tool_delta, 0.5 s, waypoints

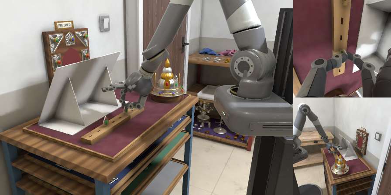R -80 416 1047, -41 88 23, -77 -47 43, 0, tips 0 4 167, 30 126 155, 0 21 180, -30 127 155. Base. Camera 486, 0 34 94, 100 0 0

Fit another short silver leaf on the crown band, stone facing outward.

R500507487t500504500i500499500m500484494r500500500 B500500500
